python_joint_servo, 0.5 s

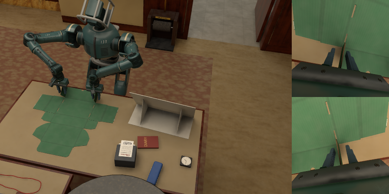R joints 110 41 -119 112 98 -70 64, 425 -166 60, 3 0 -100, 4 -100 0, 34. L joints 111 27 -119 110 -79 66 -101, 414 90 59, 3 0 -100, 6 -100 0, 34. Torso joints 313. Base. Camera 1647 741 1470, -68 -16 -72, -25 97 2
right.servo_j([1.926, 0.709, -2.073, 1.952, 1.704, -1.219, 1.116])
right.gripper.move(0.034)
left.servo_j([1.937, 0.471, -2.070, 1.914, -1.385, 1.155, -1.757])
left.gripper.move(0.034)
torso.move(0.313)
base.move(0.000, 0.000, 0.000)

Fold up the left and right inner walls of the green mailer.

right.servo_j([1.884, 0.646, -2.065, 1.681, 1.807, -1.253, 0.893])
right.gripper.move(0.045)
left.servo_j([1.884, 0.472, -2.054, 1.684, -1.316, 1.213, -1.987])
left.gripper.move(0.045)
